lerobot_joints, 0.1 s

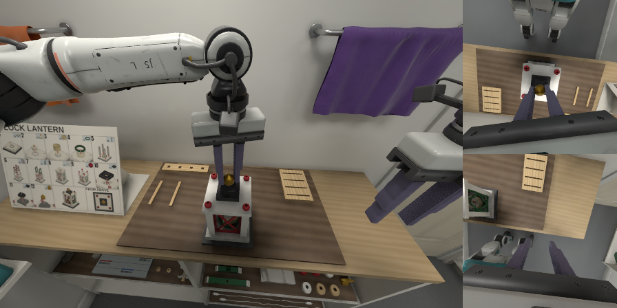R joints 105 67 -78 126 -70 107 -118, 334 -276 1097, 0 0 -100, 0 -100 0, 50. L joints 108 19 -91 96 -73 93 93, 420 33 1079, 0 0 -100, -26 96 0, 27. Torso joints 398. Base. Head 4 40. Camera 155 7 1377, 76 6 -64, 8 -100 0
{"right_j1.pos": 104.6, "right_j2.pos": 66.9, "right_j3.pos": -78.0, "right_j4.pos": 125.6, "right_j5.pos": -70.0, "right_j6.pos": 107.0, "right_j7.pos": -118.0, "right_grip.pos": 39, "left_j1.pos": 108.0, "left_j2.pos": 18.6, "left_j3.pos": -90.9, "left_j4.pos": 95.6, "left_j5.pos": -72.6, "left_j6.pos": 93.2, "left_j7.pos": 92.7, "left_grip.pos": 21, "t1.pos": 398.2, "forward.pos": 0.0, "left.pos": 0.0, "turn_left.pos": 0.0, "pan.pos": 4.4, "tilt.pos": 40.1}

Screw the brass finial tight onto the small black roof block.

{"right_j1.pos": 104.7, "right_j2.pos": 66.9, "right_j3.pos": -78.0, "right_j4.pos": 125.6, "right_j5.pos": -70.0, "right_j6.pos": 107.0, "right_j7.pos": -118.0, "right_grip.pos": 39, "left_j1.pos": 108.0, "left_j2.pos": 18.7, "left_j3.pos": -90.9, "left_j4.pos": 95.8, "left_j5.pos": -72.7, "left_j6.pos": 93.2, "left_j7.pos": 92.6, "left_grip.pos": 1, "t1.pos": 398.1, "forward.pos": 0.0, "left.pos": 0.0, "turn_left.pos": 0.0, "pan.pos": 4.5, "tilt.pos": 40.1}
